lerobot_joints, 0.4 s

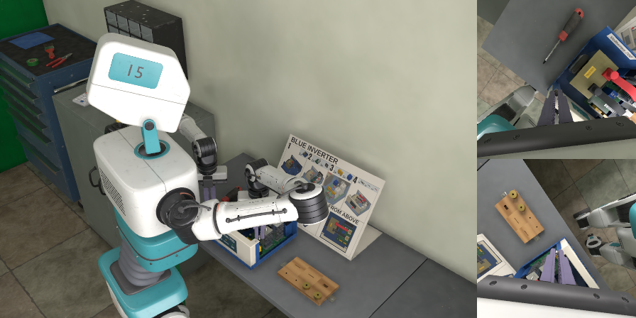R joints 110 41 -114 129 -85 72 -152, 332 -148 149, 0 0 -100, -83 56 0, 7. L joints 73 32 -84 132 -102 98 157, 286 90 121, 0 0 -100, 85 -53 0, 8. Torso joints 376. Base. Camera -339 -1123 1285, 43 69 -58, 84 -55 -4
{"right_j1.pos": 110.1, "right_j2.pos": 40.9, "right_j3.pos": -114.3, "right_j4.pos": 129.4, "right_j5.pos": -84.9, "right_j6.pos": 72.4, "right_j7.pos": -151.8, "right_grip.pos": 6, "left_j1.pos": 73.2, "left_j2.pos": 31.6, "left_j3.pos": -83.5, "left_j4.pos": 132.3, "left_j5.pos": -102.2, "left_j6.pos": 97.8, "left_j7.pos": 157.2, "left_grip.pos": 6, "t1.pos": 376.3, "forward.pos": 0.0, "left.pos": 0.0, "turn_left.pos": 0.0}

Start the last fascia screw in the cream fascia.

{"right_j1.pos": 108.5, "right_j2.pos": 37.8, "right_j3.pos": -113.5, "right_j4.pos": 129.7, "right_j5.pos": -86.1, "right_j6.pos": 71.9, "right_j7.pos": -156.7, "right_grip.pos": 0, "left_j1.pos": 73.2, "left_j2.pos": 31.6, "left_j3.pos": -83.5, "left_j4.pos": 132.2, "left_j5.pos": -102.2, "left_j6.pos": 97.8, "left_j7.pos": 157.2, "left_grip.pos": 0, "t1.pos": 376.3, "forward.pos": -0.2, "left.pos": 0.0, "turn_left.pos": 0.0}
